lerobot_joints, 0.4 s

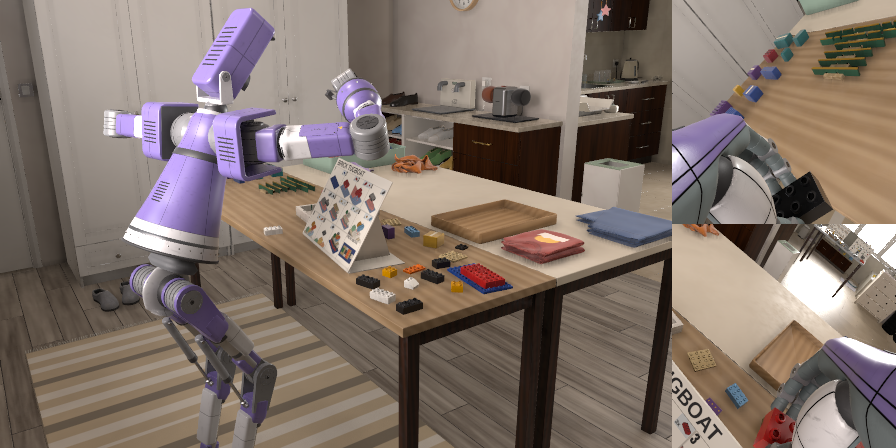R joints 116 65 -66 122 72 -94 60, 475 -242 1152, 0 0 -100, 99 -11 0, 26, tips 14 26 124, 24 67 125, 6 67 125, -10 44 55. L joints 108 100 -95 114 51 -64 72, 398 524 966, 0 0 -100, -70 -71 0, 26, tips 15 -27 124, 24 -68 125, 6 -68 125, -10 -43 56. Torso joints 451. Base. Camera -979 -1483 1498, 69 66 -30, 69 -73 -3
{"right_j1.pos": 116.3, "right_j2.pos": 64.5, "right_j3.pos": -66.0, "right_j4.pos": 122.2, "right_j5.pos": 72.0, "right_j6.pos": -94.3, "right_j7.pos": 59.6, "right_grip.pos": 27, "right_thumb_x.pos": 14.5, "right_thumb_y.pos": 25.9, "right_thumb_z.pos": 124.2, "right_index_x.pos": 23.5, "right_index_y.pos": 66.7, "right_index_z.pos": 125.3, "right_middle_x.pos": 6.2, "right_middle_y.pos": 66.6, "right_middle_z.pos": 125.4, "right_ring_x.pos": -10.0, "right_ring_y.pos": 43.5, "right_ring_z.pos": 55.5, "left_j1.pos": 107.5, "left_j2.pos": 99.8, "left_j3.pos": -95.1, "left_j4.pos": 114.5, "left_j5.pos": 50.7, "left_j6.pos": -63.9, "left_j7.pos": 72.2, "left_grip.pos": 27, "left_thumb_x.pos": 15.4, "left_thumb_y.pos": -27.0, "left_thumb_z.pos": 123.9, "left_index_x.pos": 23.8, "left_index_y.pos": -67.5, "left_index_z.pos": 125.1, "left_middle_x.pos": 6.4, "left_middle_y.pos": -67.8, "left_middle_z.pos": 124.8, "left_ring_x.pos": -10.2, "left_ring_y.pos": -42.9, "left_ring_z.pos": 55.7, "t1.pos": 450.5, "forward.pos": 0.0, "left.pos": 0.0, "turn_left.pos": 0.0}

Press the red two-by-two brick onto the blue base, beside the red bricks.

{"right_j1.pos": 115.8, "right_j2.pos": 66.3, "right_j3.pos": -66.0, "right_j4.pos": 121.7, "right_j5.pos": 71.6, "right_j6.pos": -93.4, "right_j7.pos": 57.8, "right_grip.pos": 11, "right_thumb_x.pos": 16.9, "right_thumb_y.pos": 52.7, "right_thumb_z.pos": 115.3, "right_index_x.pos": 21.9, "right_index_y.pos": 53.6, "right_index_z.pos": 121.3, "right_middle_x.pos": 5.6, "right_middle_y.pos": 53.5, "right_middle_z.pos": 120.2, "right_ring_x.pos": -10.0, "right_ring_y.pos": 43.6, "right_ring_z.pos": 55.5, "left_j1.pos": 107.5, "left_j2.pos": 99.8, "left_j3.pos": -95.1, "left_j4.pos": 114.6, "left_j5.pos": 50.6, "left_j6.pos": -64.0, "left_j7.pos": 72.3, "left_grip.pos": 11, "left_thumb_x.pos": 19.0, "left_thumb_y.pos": -57.0, "left_thumb_z.pos": 112.9, "left_index_x.pos": 22.0, "left_index_y.pos": -52.1, "left_index_z.pos": 120.3, "left_middle_x.pos": 5.7, "left_middle_y.pos": -52.9, "left_middle_z.pos": 118.9, "left_ring_x.pos": -10.2, "left_ring_y.pos": -42.9, "left_ring_z.pos": 55.6, "t1.pos": 450.6, "forward.pos": -0.1, "left.pos": 0.0, "turn_left.pos": 0.0}
